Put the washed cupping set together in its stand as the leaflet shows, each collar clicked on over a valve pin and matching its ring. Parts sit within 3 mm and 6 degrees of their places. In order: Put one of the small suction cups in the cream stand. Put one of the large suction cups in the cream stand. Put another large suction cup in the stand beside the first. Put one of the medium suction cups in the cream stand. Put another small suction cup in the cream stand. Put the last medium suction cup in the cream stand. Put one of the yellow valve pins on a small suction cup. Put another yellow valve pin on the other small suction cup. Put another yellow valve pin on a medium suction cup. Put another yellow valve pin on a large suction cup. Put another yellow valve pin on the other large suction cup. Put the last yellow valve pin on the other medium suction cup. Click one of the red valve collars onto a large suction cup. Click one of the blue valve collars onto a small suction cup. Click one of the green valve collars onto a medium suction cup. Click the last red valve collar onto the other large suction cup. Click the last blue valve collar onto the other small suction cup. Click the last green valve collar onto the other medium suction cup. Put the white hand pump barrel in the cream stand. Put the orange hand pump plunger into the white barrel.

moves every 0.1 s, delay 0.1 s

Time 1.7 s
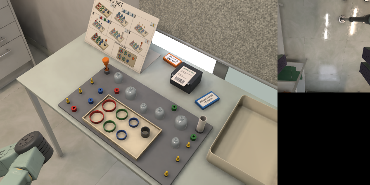C550 R403732273500600500419500558120e415701357

hold
R500493504
R499483510
R497478523500499500500
R494481538
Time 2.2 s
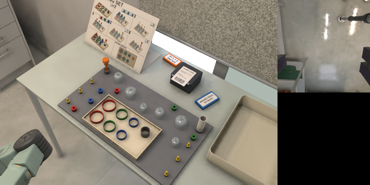C550 R403728275500600500419500558120e414700358

R493487549500499500500
R493492553500499500500e479496551
R493495554e475498553
R493497554501498501500e470499553
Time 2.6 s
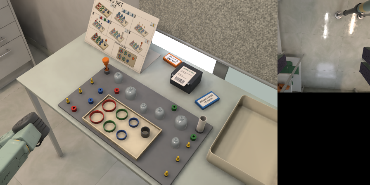C550 R400723296501600499418501557120e408699375

R493499555e467503552
R492500555501498501500e460501552
R492500554e456503549
R493500554501499500500e447500547
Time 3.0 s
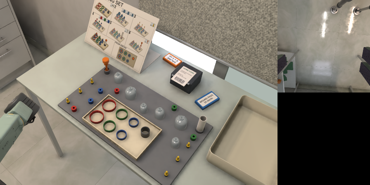C550 R397722318500600499416501555120e394700397

R493501556501498500500e436497545
R492500555e430495539
R492500554501498501500e428496532
R493500555e426497525
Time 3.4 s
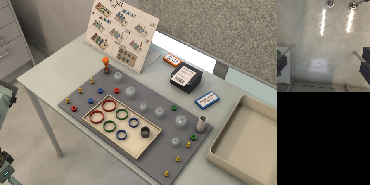C550 R393722340500600499415501553120e369700416

R493500555e427498517
R492500555501499500500e427498510
R492500555501498500500e433500504
R493500553e443501499
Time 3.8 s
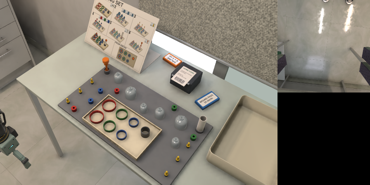C550 R390722363500600499414501552120e339700424

R495500546e453498495
R495500537501499500500e463495493
R497500524e476495494
hold
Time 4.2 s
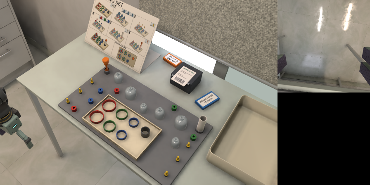C550 R387722381500600499414501550120e318700423

hold
hold
R500500500
R500497500
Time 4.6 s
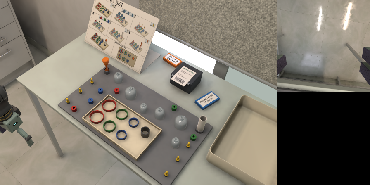C550 R387722382500600500414500550120e316699422

R500490500e500490500
R500482500e500481500
R500477500e500476500
R500477500e500477500
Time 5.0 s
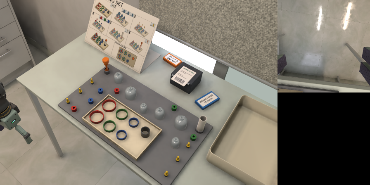C550 R387717382500600500414500550120e316695422

R500480500e500479500
R500489500e500488500
hold
hold
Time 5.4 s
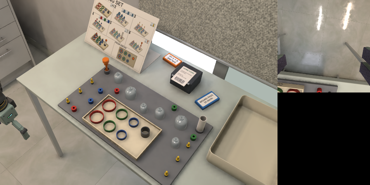C550 R387710382500600500414500550120e316687422

hold
hold
hold
B502498500
B507494500
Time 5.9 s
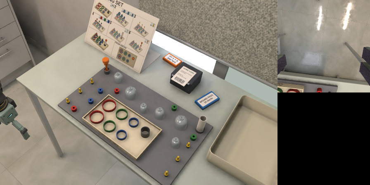C550 R387710382500600500414500550120e316687422

B514488500
B521481500
B527475500
B532470500
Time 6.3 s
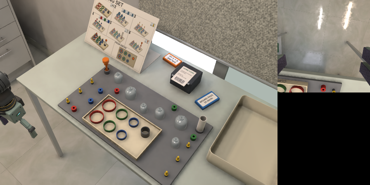C550 R396710384500600500414500550120e322687423

B537466500
B541462499
B545459499
B547457500
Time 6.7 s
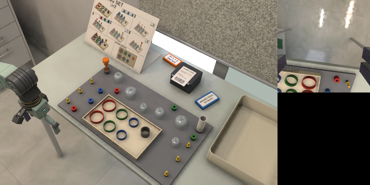C550 R417710388500600500414500550120e342687427

B548457500
B548457500
B547458499
B545459500
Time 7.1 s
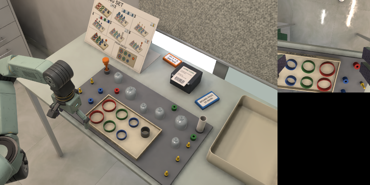C550 R443710394500600500414500550120e368687433

B541463500
B537466500
B531472499
B525476500
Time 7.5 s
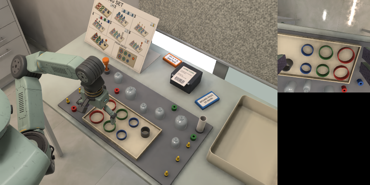C550 R465710398500600500414500551120e391687438

B519483500
B512489500
B506495500
hold
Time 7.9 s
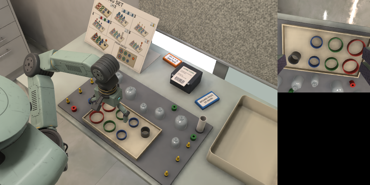C550 R475710400500600500414500551120e403687440

hold
hold
hold
R512505498500500500460
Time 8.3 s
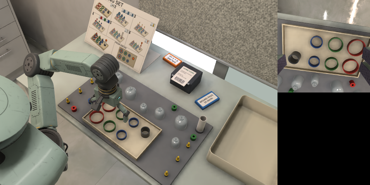C550 R475710400500600500414500551120e403687440

R525510497500500500460
R539515495500500500460
R547518494500500500460
R551520493500500500460
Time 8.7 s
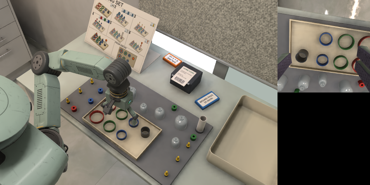C550 R486715399500600500414500550104e411686441

R553521493500500499460
R553521493500500499461e543496495
R552520492
R552520492
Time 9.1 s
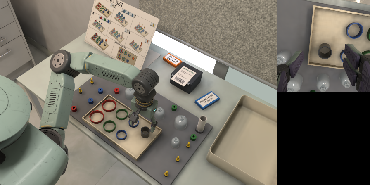C550 R508723396499600500414499550067e430684440

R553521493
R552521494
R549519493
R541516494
